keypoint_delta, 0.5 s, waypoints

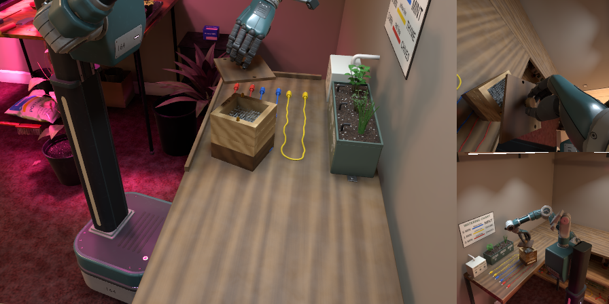R 44 411 926, -36 93 3, -25 -7 -97, 19, tips 14 33 126, 22 68 128, 3 66 128, -12 76 122, -28 78 109. Base. Camera 668, 0 60 80, 100 0 0

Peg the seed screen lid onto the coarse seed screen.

R493526440527499526510501570t500518495i499491498m501489496r500500500l500500500 B500500500
